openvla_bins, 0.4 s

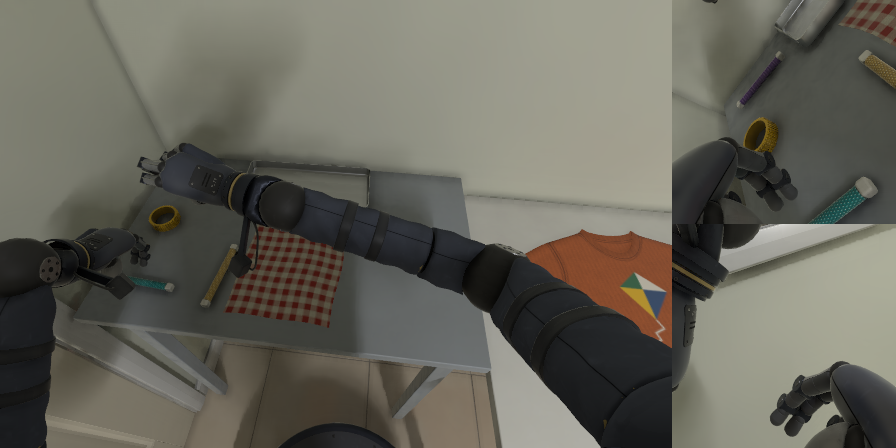R -278 -70 549, -66 -12 74, -67 -33 -66, 32, tips 15 23 124, 24 70 125, 6 70 125, -10 40 66, -22 39 60. L -379 88 609, -20 57 79, -19 77 -61, 34, tips 15 -22 124, 24 -72 125, 6 -71 125, -10 -40 66, -22 -39 60. Base. Camera 583, 0 -62 -79

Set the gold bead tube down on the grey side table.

128 172 163 58 181 97 84 128 128 128 128 128 128 128 128 128 128 128 128 128 128 128 128 128 128 128 128 128 90 128 128 128 128 128 128 128 128 128 128 128 128 128 128 128 128 128 128
